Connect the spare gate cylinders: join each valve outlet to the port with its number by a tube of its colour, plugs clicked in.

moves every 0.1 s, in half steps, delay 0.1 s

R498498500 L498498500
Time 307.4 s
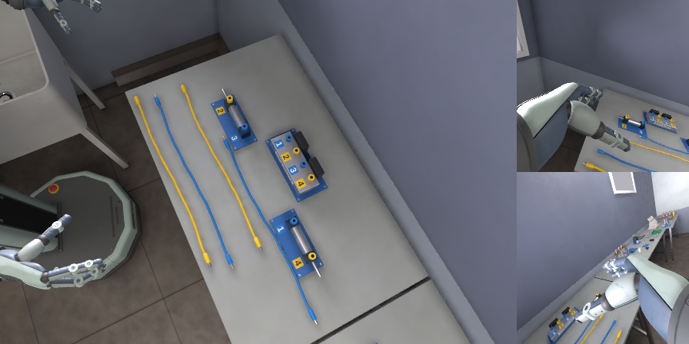C572 R434642264572531562567492426081t513490603i518589604m503590605r489590602e359641199 L405662396574547452449491414081t513510603i518411604m503411605r489410602e309648437

B501498501
B503492502
R498500498 B507484504
B511477506
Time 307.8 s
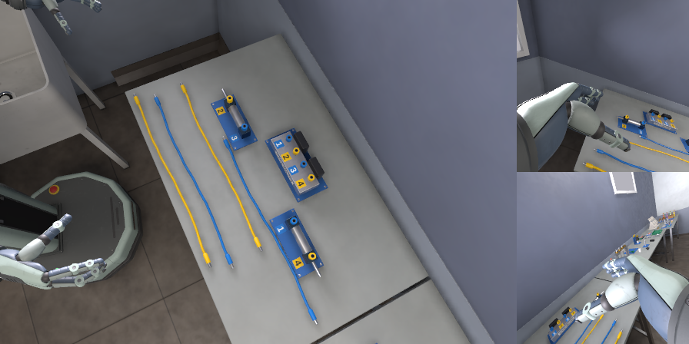C572 R435641263572531562567492426081t513490603i518589604m503590605r489590602e360641198 L406662396574547452450491414081t513510603i518411604m503411605r489410602e309648435

B515469509
B518462511
L500500496 B520456512
B523451513
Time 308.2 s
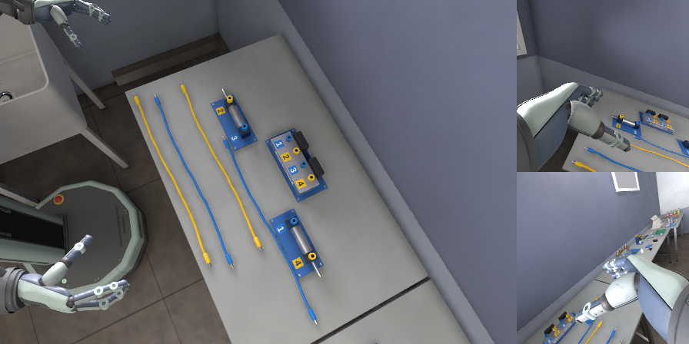C572 R447642254570531564569492428081t513490603i518589604m503590605r489590602e371641189 L414662385575547454452491413081t513510603i518411604m503411605r489410602e315648424

B525447515
B527442517
B528440517
B530437518
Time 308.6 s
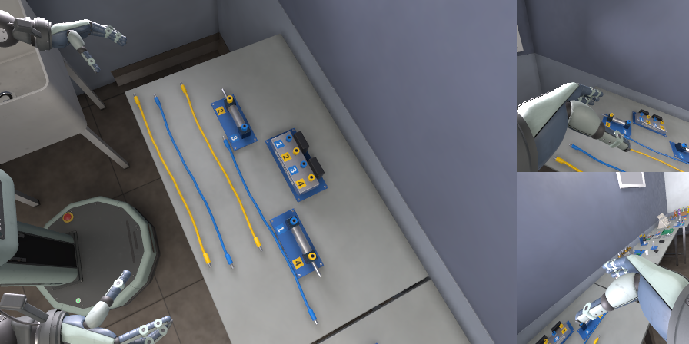C572 R465642240567531567572492431081t513490603i518589604m503590605r489590602e392641172 L426662370577547458456491410081t513510603i518411604m503411605r489410602e325648405

B531436518
B530436518
B530436518
B529438518
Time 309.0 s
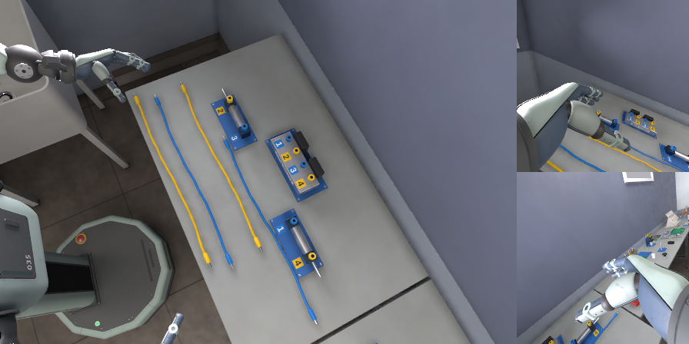C572 R488642224563531571576492435081t513490603i518589604m503590605r489590602e418641153 L442662352579548462461491408081t513510603i518411604m503411605r489410602e339648382

B527442516
B526445515
B524449514
B521455513
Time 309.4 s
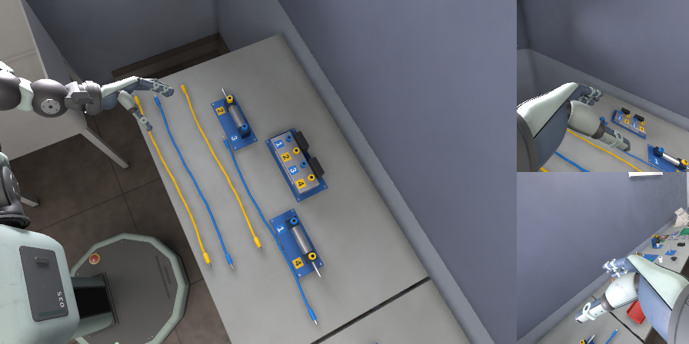C572 R509642211560531574579492439081t513490603i518589604m503590605r489590602e443641136 L457662336581548466466491406081t513510603i518411604m503411605r489410602e353648361

B518460512
B515467510
B512474507
B509481505
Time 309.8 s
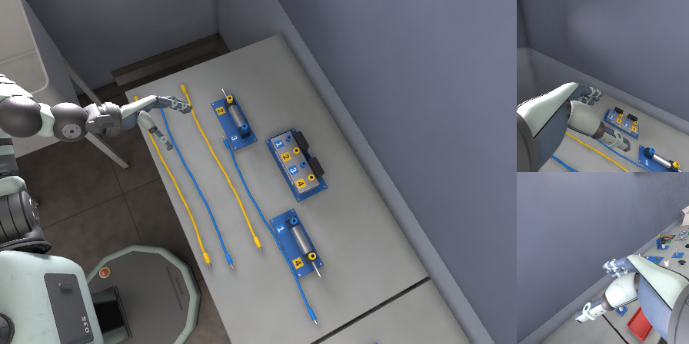C572 R523642203557531576581492442081t513490603i518589604m503590605r489590602e461641125 L467662326582548469469491405081t513510603i518411604m503411605r489410602e363648347

B505489503
hold
hold
hold
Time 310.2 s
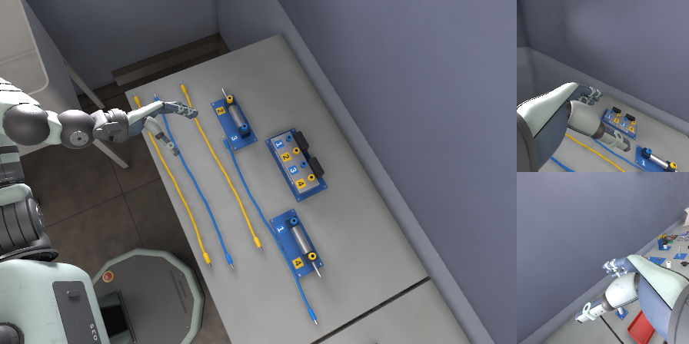C572 R527642201557531576581492442081t513490603i518589604m503590605r489590602e467641122 L469662324582548469470491405081t513510603i518411604m503411605r489410602e366649343

R498506500e502508500 L498506500e502504500
R502522496e502522500 L502520498e502520500
R502534496e500532500 L502532496e502532500
R498532498e500534500 L498532498e500534500
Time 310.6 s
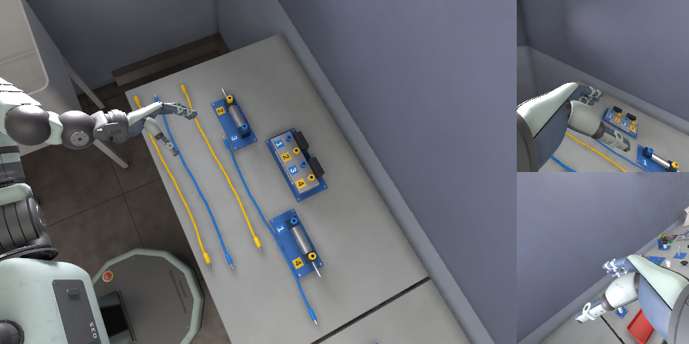C572 R526645201557531576581492442081t513490603i518589604m503590605r489590602e467643122 L469666325582547469470491405081t513510603i518411604m503411605r489410602e366650343

R496520500e500524502 L496522500e500524500
hold
hold
hold
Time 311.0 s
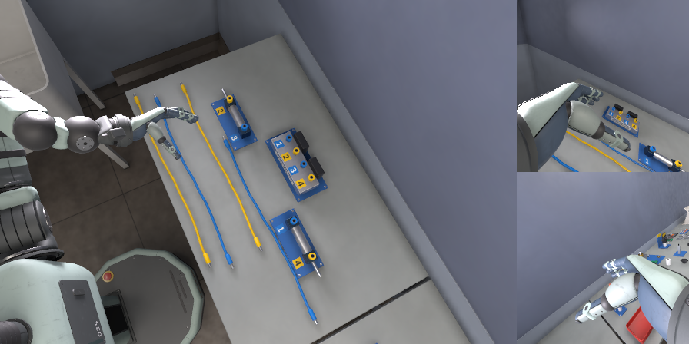C572 R526649202557531576581492442081t513490603i518589604m503590605r489590602e467648122 L469669325582547469470491405081t513510603i518411604m503411605r489410602e366656343

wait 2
Li499500500m500504500r500501500
Li498500500m500524497r500515501
Li496500500m501545480r500540492
Li496500500m501545466r502553468
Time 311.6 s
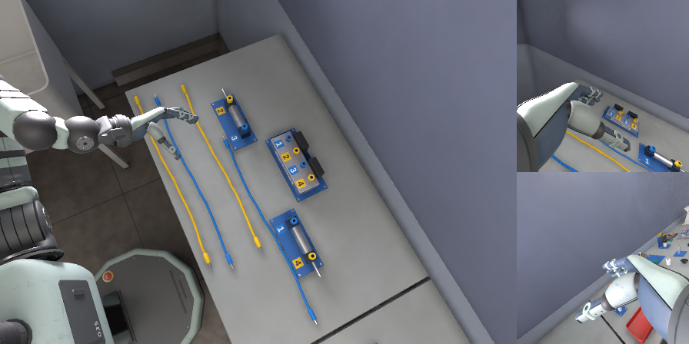C572 R526649201557531576581492442081t513490603i518589604m503590605r489590602e467648122 L469669325582547469470491405081t513510603i517411604m503418605r489413603e366655343

Lm501528462r502539454
Lr502517463
hold
Lm500501496r500500494
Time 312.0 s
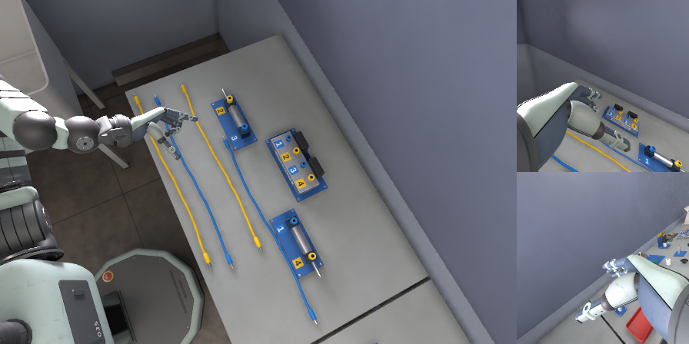C572 R526649201557531576581492442081t513490603i518589604m503590605r489590602e467648122 L469669325582547469470491405061t513510603i513412604m505463566r491466561e366655343

hold
Rr500499500 Lr500500499
Ri501500500r500485501
Ri502500500m501500500r501459492
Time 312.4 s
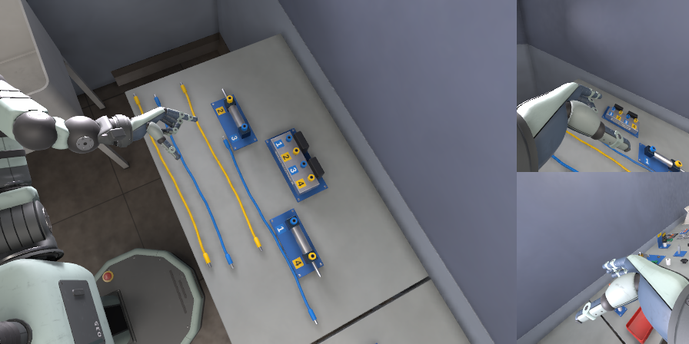C572 R526649201557531576581492442081t513490603i518589604m503590605r489590602e467648122 L469669325582547469470491405060t513511603i513412604m505463562r491466555e366655343

Rm502500500r502447467
Rr502462457
Rr502483465
hold
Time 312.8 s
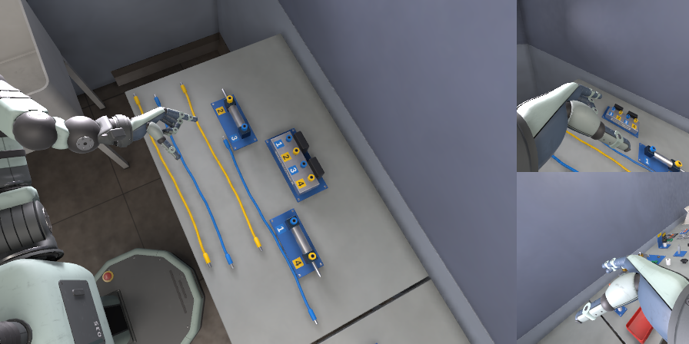C572 R526649201557531576581492442081t513490603i520589604m505590605r491536575e467648122 L469669325582547469470491405060t513511603i513412604m505464562r491466556e366655343

Rr500499494
R498498500t500501500i500496501m500499500r500501496 Lt500499500i500502500
R498498506496492500500t500504501i500493501m500495500 L500498498504506502500t500496501i500505501
R497498516492484502500t500508501i500490501m500492500e510522495 L504496500508512506500t500492501i500508498
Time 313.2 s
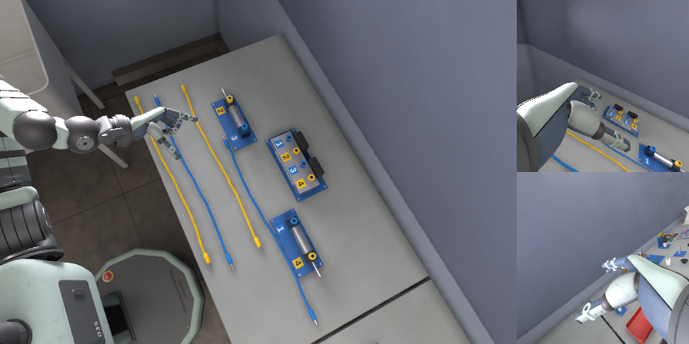C572 R526649201557531576581492442081t513490603i520588605m505589605r492533557e467648122 L469669325582547469470491405059t513510603i513413605m505464562r491466556e366655343

R496498532490478503500t500510501i500489500m500490500r500500499e520520503 L510496501511518511500t500491498i500508493e508510506
R495498550486472503500t500511500i500489500m500489500e521506511 L516498501513522513500t500489492i500508489e514510507
R494500570484468503500t500511500i500489500m500489500 L522500503513524513500t500489488i500507487e516502505
R491506586486468503500t500511500i500489500m500489500 L524502501513524511500t500490489i500503494e518496503
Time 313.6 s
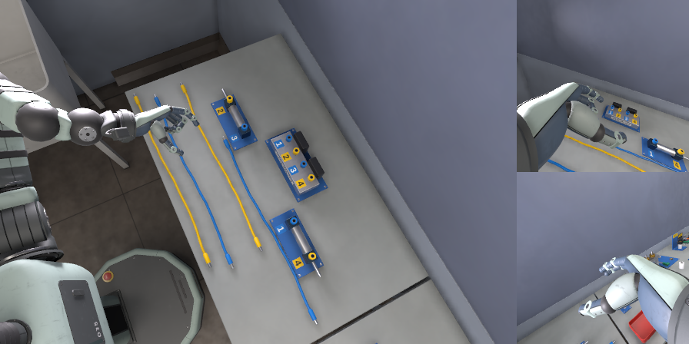C572 R526649209544538581590490457064t513500605i520575605m505579605r492534556e470651123 L471669325575556463459496409042t513499602i513426600m505464562r491466556e367657344

R491524586486470503500t500511500i500489500m500489500 L524518501513522511500t500496494i500504496e518498503
R491546580488472501500t500512500i500496500m500488500 L522534501513520511500t500497497i500501499e518504505
R492564570490476501500t500504500i500496500m500495500 L520546499511518511500t500499501i500503499r500500499e516506505
R492574560490480501500t500503500m500495500 L518554499510516509500t500501500i500500499r501500500
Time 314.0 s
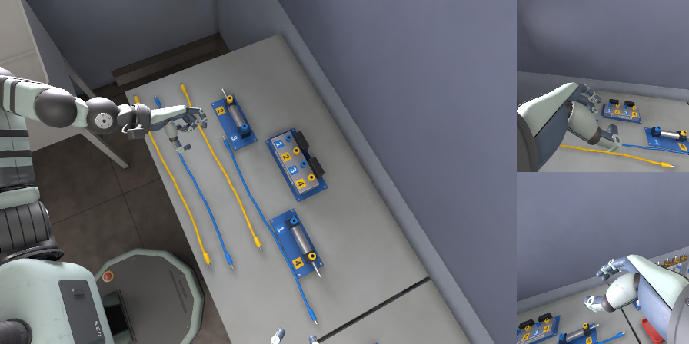C572 R524655227524548584597489479038t513513605i520562606m505565605r492534555e475647130 L476674325562566458444500417031t513491592i513431592m505464562r491466556e371657344

R493580556490480501500t500499500i500499500m500499500 L516560499510514507500t500499500i500499500r501500500
R493582554492480502500t500505499i500497499m500497499r500500499 L514560499510514507500t500495498i500504499m501500499r500500499
R495584552492482502500t500501500i500499500m500499500r500499500 L514562499508514508500t500500499i500501500m501500500r499500500
R495584552492484504500t500501500r500499500 L516562499508514508500t500501500i500501500
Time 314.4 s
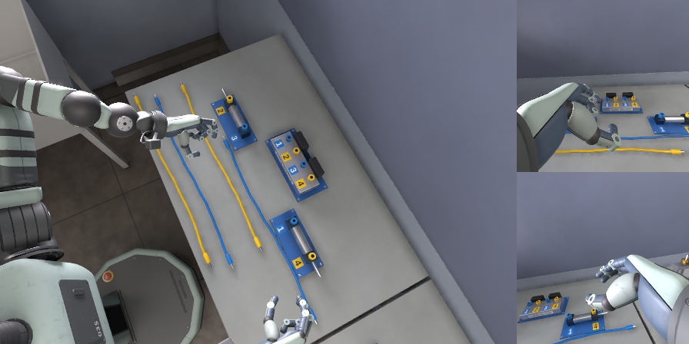C572 R522672240510555583599489495032t513516604i520561605m505561605r492534555e482648135 L480687325553572456435502424029t513489592i513432592m505464562r492466555e373659346

R495584552492482504500t500507499i500496499m500496499r500500499 L516560501508514506500t500501500m500500501r500500501
R493582554492482502500t500501500i501500500m501500500r500501500 L516560501510514507500
R495580552492482502500i500501500m500501500 L516560499510512507500t500499499
R493584552492482502500r500500501 L516562497508512506500
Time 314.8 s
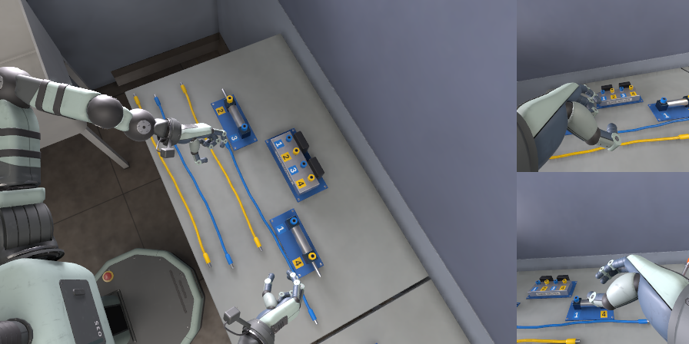C572 R521690252498560580599491509025t513521604i520558605m505558605r492534555e489651144 L484700325544578455427502432028t513489591i513433592m506464563r492466556e377661347

R495584550492482502500 L514562499508514506500
R495586548492482502500 L514562499510514509500
R493588544490480501500 L512564499510514509500
R494590536490480501500 L510566497510516509500
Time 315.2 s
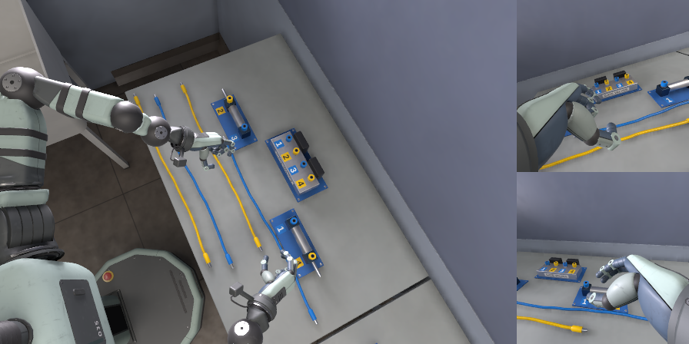C572 R520709263486565574597494524029t513518604i520560605m505560605r492534556e497657155 L487715325535583457420502440028t513488590i513433592m505464563r492466556e383662347

R496592528490478501500 L508568498510516509500
R499594522490478501500e519552543 L506568498510516509500
R499580514492482502500e514546533 L504560496510514507500
R498564504494486502500e509536523 L502548496508512504500
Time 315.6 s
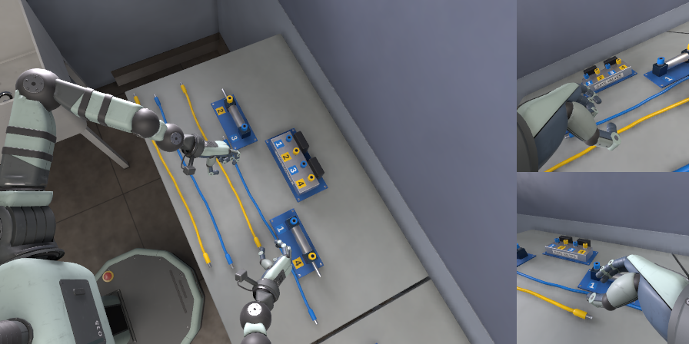C572 R520729270474571565592498540029t513518604i520560605m505560605r492534556e502666165 L489730325524588459413501450028t513488590i513433592m505464563r492466556e391664347

R498536498 L498526498
R498510498498498500500
hold
hold
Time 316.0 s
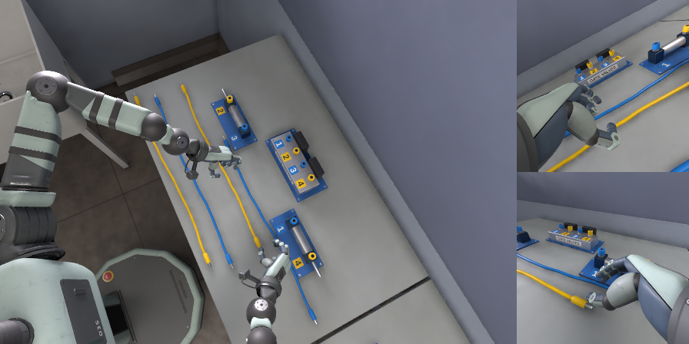C572 R519738271469573561589500546029t513518604i520560605m505560605r492534556e503671168 L489737325520590461411500455028t513488590i513433592m505464563r492466556e393665347

hold
hold
R498498496 L500498498
R498496496 L500496496
hold
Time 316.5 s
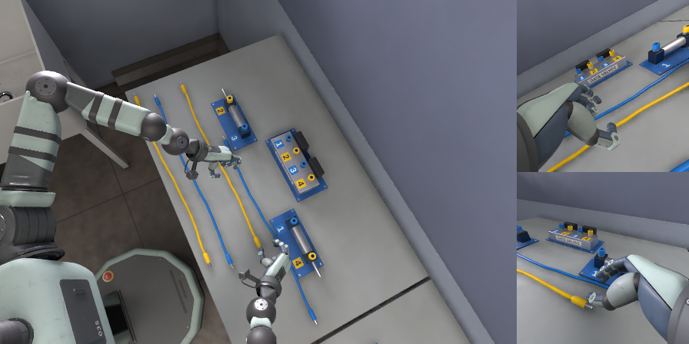C572 R519738270469573561589500545029t513518604i520560605m505560605r492534556e503671168 L489737325520590461411500455028t513488590i513433592m505464563r492466556e393665347

hold
hold
L505526484500500502500t500497500i500503500
L510554471500498502500t500496500i500505500
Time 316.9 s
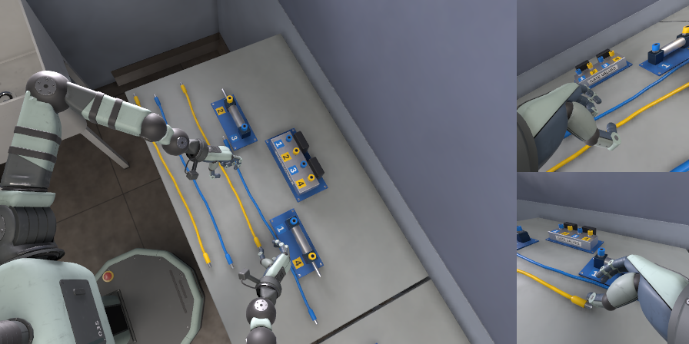C572 R519738270469573561589500545029t513518604i520560605m505560605r492534556e503671168 L489737325520590461411500455028t513488590i513433592m505464563r492466556e394665347

L512566465t500496500
L512562467t501497500i501505500
L507546478i501504500
R498498498 L500530492t500498500
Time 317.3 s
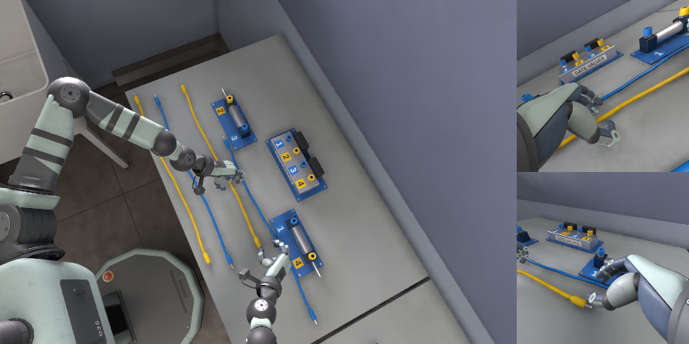C572 R520738270469573561589500545029t513518604i520560605m505560605r492534556e503671168 L492751318519590461411499454021t514484590i514439592m505464563r492466556e402669346

L498514498t500498500
Lt500497500
Li500504499m500500499r500500499
Lt500489497i501512495m500500498r500500498
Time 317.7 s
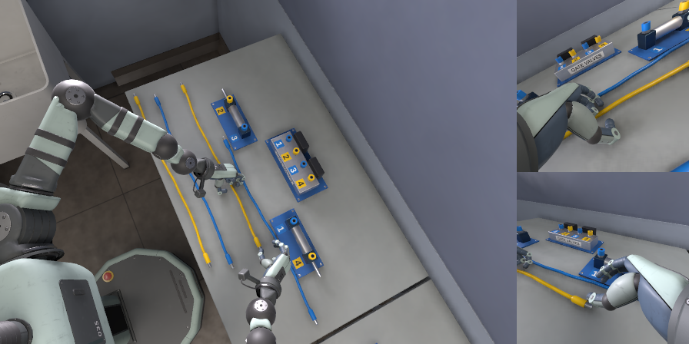C572 R519738270469573561589500545029t513518604i520560605m505560605r492534556e503671168 L492753317520590461411500454017t514482590i514441591m505464563r492466556e404671346

Lt501482494i503519491m500500497r500500497
Lt502474487i505523485m500500497
Lt503478489i504518490m500500497r500500498
Lt503480489i504517491m500500497r500500498
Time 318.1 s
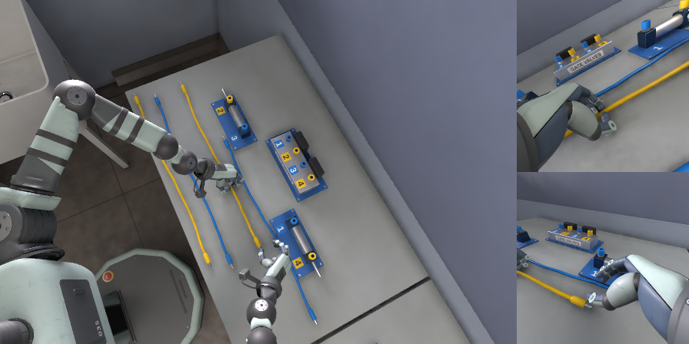C572 R520738270469573561589500545029t513518604i520560605m505560605r492534556e503671168 L492753317520590461411499454000t515470587i516454586m506463559r492466553e405671346

Lt503480488i504518489r500500498
Lt504478485i505519486m500500497r500500498
Lt504478484i505520485r500500498
Lt504477483i505522484m500500497r500500498
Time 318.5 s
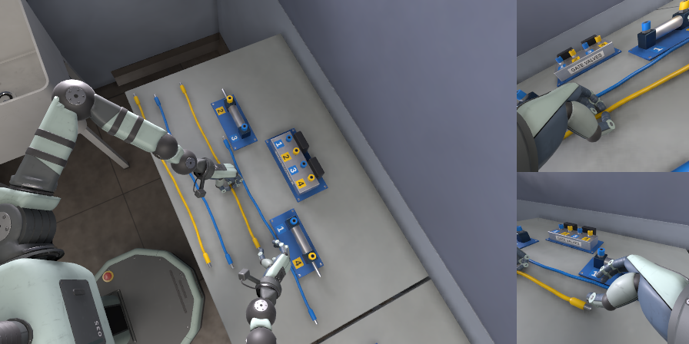C572 R519738270469573561589500545029t513518604i520560605m505560605r492534556e503671168 L492753317520590461411500454000t515469589i516454589m506463556r492466550e404671346

L498502500t504476482i505522483r500499498
L498496498t505475480i506523481m500499498r500499498
R500500498 L498484498t505474479i506524480
R500498496 L498456498t505473478i506524479r500499499
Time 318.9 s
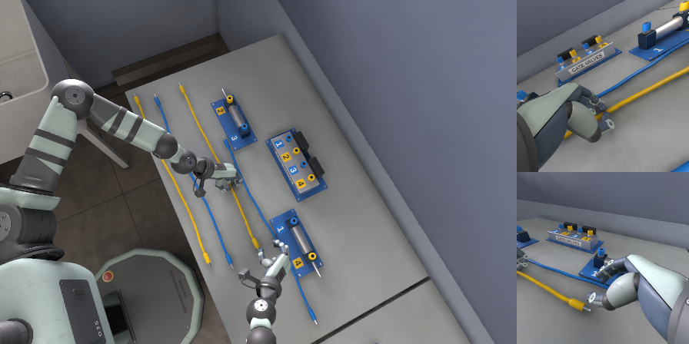C572 R520738270469573561589500545029t513518604i520560605m505560605r492534556e503671168 L492752317520590461411500454000t514469591i516455591m506463553r492465548e404671346

R500498494 L498428498t504475480i505522481m500499499r500499499
R500496492 L498406498t504478484i505520485m500499498r500499498e476462499
R500498492 L500394498t503481487i504517488e480458495
R500498492 L502390498t502484489i503515490r500499499e480454493
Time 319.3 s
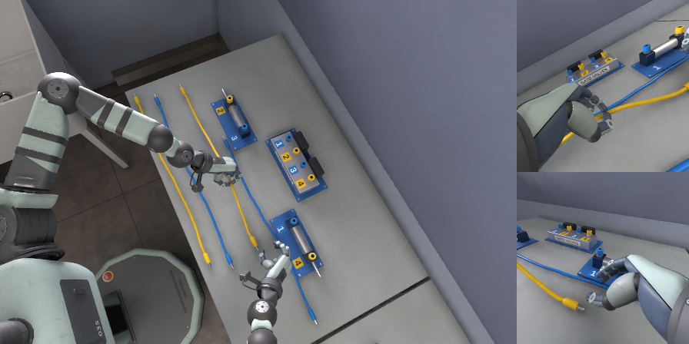C572 R520738269469573561589500545029t513518604i520560605m505560605r492534556e503671167 L492736318520590461411500454000t514469592i516456592m506462552r492464546e400665346

R502500492 L502390498
R502500494502502500500 L502390500m500500501
R502498494 L500398500t502482489r500500501
R500498494 L498452498
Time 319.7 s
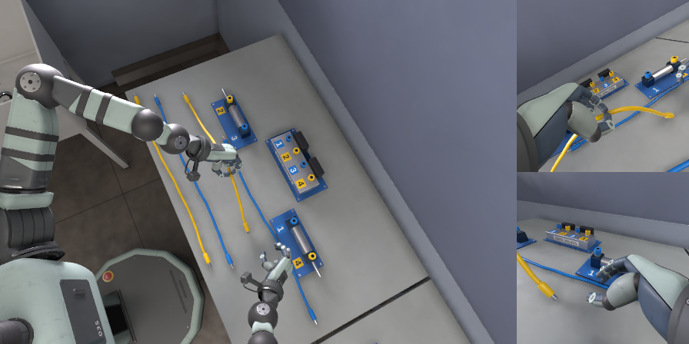C572 R521738268469572562589500545029t513518604i520560605m505560605r492534556e503671166 L493713318520590461411500454000t514470592i516456592m506462552r492463546e396654344

R500498494 L498510498
R500500496 L500548500
L500554500
R500498498 L498536498
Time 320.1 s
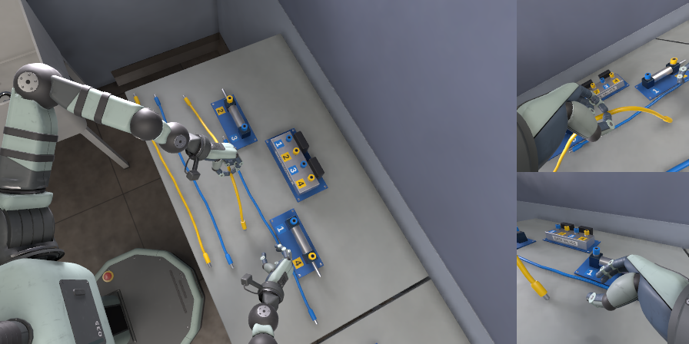C572 R521738267469572562589500545029t513518604i520560605m505560605r492534556e502671165 L493715318520590461411499454000t514470592i516456592m506461552r492463547e396653344

hold
hold
hold
hold
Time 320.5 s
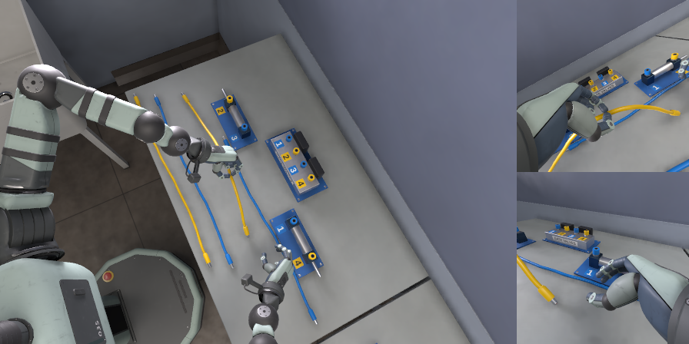C572 R521738267469572562589500545029t513518604i520560605m505560605r492534556e502671165 L493718318520590461411500454000t514470592i516456592m506461552r492463547e396655344

R471504514500506500500
R442510531500510500500
R430512538498512500500
R436512538498510502500
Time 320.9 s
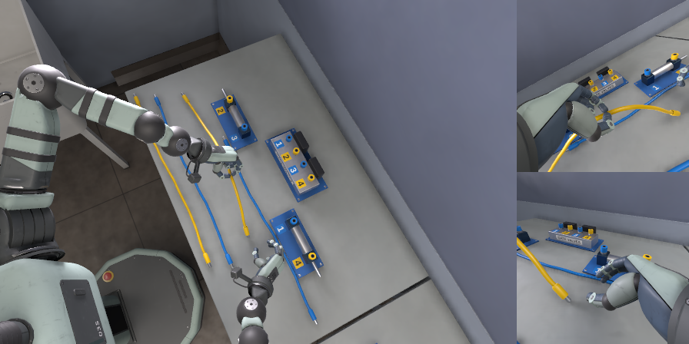C572 R514740272472572563591500540029t513518604i520560605m505560605r492534556e503671168 L493718318520590461411500454000t514470592i516456592m506461552r492463547e396655344

R448512537500508502500
R464514534
R476514533
R484512529
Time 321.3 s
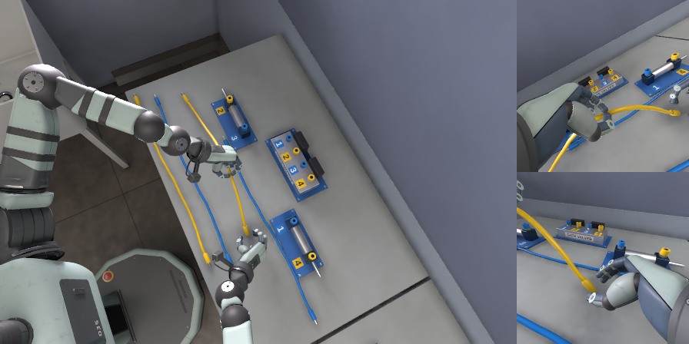C572 R505743280475573564593501536029t513518604i520560605m505560605r492534556e504672179 L493718318520590461411500454000t514470592i516456592m506461552r492463547e396655344

R491506517
hold
L498498498
hold
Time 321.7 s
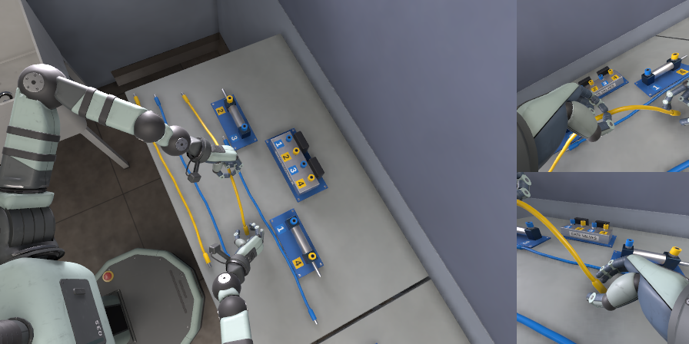C572 R503744283475573564593501536029t513518604i520560605m505560605r492534556e504674185 L493718318520590461411500454000t514470592i516456592m506461552r492463547e396655344

hold
hold
R502498498t500504500i500497500m500497500
R504496496t500505500i500496500m500495500
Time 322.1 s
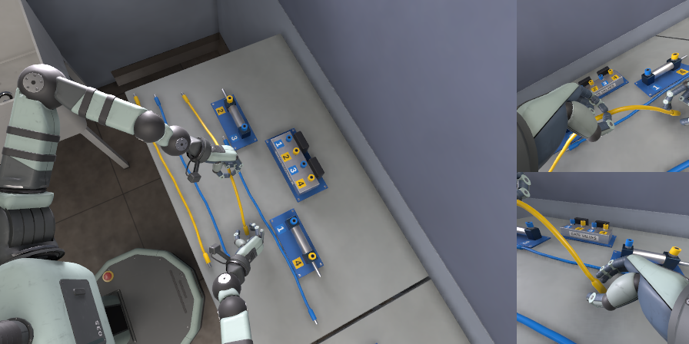C572 R503744283475573564593501536029t513518604i520560605m505560605r492534556e504674184 L493718318520590461411500454000t514470592i516456592m506461552r492463547e396655344

R502496496500502498500t500505500i500496500
Rt500504500i500495500m500495500
R498498498500500500500t500502500i500499500m500499500
Rt500506498i500497499m500497499r500500498
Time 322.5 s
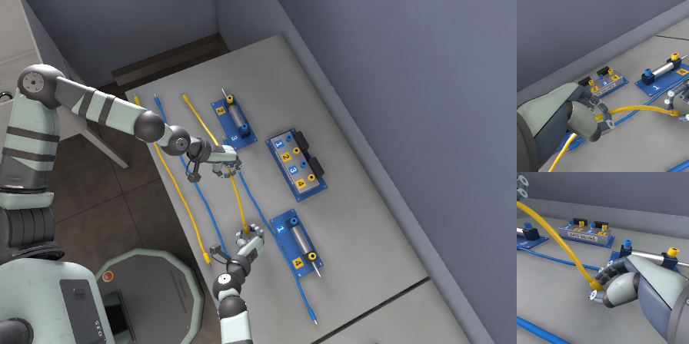C572 R504744283476573564594500535018t513524604i520555605m505555605r492534556e504674184 L493718318520590461411500454000t514470592i516456592m506461552r492463547e396655344

Rt500501500i500499500m500499500r499500500
Rt500501500m500499500r499500500
Rt500497501i500501501r500500501e500506496
R498500500t500501500i500499500
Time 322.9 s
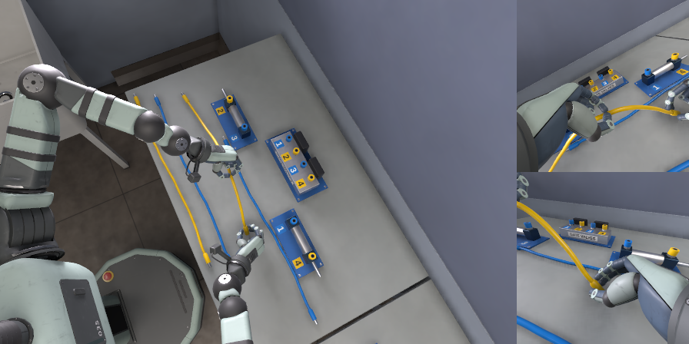C572 R504744283476573564594500535015t513526604i520554605m505553605r491534555e504673184 L493718318520590461411500454000t514470592i516456592m506461552r492463547e396655344

R498502500t500505499i500497499m500497499r501500499
Rt500500501i500499500m500500501r501500500
Rt500499500r500500501
Rt500498501m500501501r500500501
